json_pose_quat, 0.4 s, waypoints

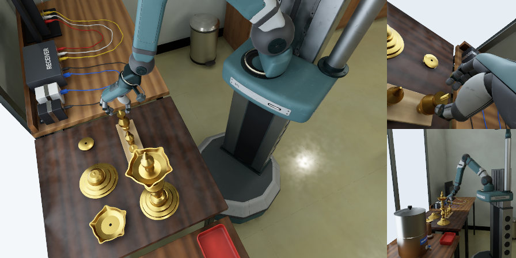R 402 -343 128, 0 0 -100, 68 -73 0, 42, tips 15 19 124, 21 75 126, 4 75 125. Base. Camera 670 217 855, -43 -35 -83, -64 77 1
{"arm": {"position": [0.402, -0.343, 0.128], "rotation": [0.002, 0.930, 0.368, 0.000], "gripper": 0.042, "thumb": [0.015, 0.019, 0.124], "index": [0.021, 0.075, 0.126], "middle": [0.004, 0.075, 0.125]}, "base": [0.000, 0.000, 0.000]}

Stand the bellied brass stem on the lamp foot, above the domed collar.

{"arm": {"position": [0.401, -0.343, 0.096], "rotation": [0.003, 0.930, 0.368, 0.000], "thumb": [0.015, 0.018, 0.125], "index": [0.021, 0.075, 0.125]}}
